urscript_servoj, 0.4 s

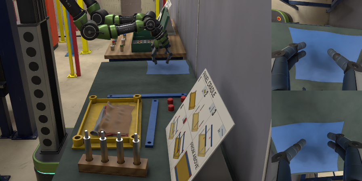R joints -12 24 74 -8 -59 -167, 670 -112 74, -2 0 -100, -100 -1 2, 51, tips 0 -35 146, 12 33 147, -12 34 147. L joints -15 25 72 -11 -59 -162, 669 79 73, -1 0 -100, 100 0 -1, 51, tips 0 35 146, 12 -34 147, -12 -33 147. Torso joints 717. Base. Camera 635 -1898 668, -7 91 -40, 100 5 -4
servoj([-0.2054, 0.4166, 1.2893, -0.1449, -1.0340, -2.9132]) # right
rq_move(152) # right
set_thumb([0.000, -0.035, 0.146]) # right
set_index([0.012, 0.033, 0.147]) # right
set_middle([-0.012, 0.034, 0.147]) # right
servoj([-0.2683, 0.4353, 1.2580, -0.1998, -1.0321, -2.8245]) # left
rq_move(152) # left
set_thumb([0.000, 0.035, 0.146]) # left
set_index([0.012, -0.034, 0.147]) # left
set_middle([-0.012, -0.033, 0.147]) # left
set_torso([0.717])
set_base([0.000, 0.000, 0.0000])

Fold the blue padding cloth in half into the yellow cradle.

servoj([-0.1928, 0.5342, 0.9753, -0.1594, -0.8314, -2.8901]) # right
rq_move(151) # right
servoj([-0.2522, 0.5586, 0.9327, -0.2215, -0.8246, -2.7898]) # left
rq_move(150) # left
set_middle([-0.012, -0.034, 0.147]) # left
